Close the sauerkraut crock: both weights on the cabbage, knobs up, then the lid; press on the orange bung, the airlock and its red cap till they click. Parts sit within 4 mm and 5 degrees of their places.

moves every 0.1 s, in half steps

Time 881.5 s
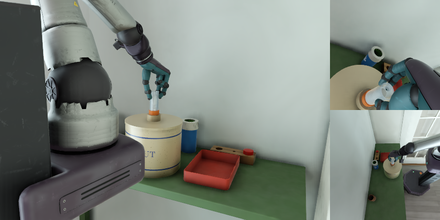C514 R492548495501600501571498570023t515527624i524565625m505565624r490543556l478542551e433449411

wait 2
R500498497t502525492i498488497m501489496
R500500497t501509498i499496499m500496499
Rt500499500i500501500m500501500
Rt500497500i500503500m499503500
Rt500496500i500505500m500505500
R500498497t500486499i500515500m500515500r500498504l500499504
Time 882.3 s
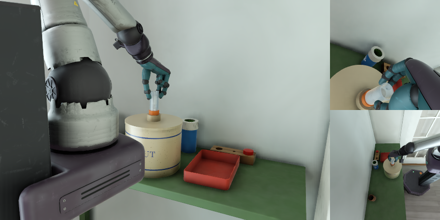C514 R492548495501600501571499570030t515524624i524568625m505568625r490543556l478542551e433449411

R500490497t500488500i500512500m501512500l500499503
R500478497t500493500i500507500r500498507l501498506
R500466497r500499504l500500503
R505454496500502500500r500500504l500500503e493494474
R516440500500506500500r500500502l500500502
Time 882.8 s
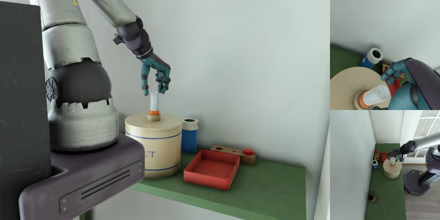C514 R492543495501600501571499570051t515513624i524579625m506580625r490541563l478540557e433448408

R534432502500510500500r500500502
R566450509500514500500r500500502l501499502
R597480514500516500500
R620516520500518500500r500499501
R632542524500520500500
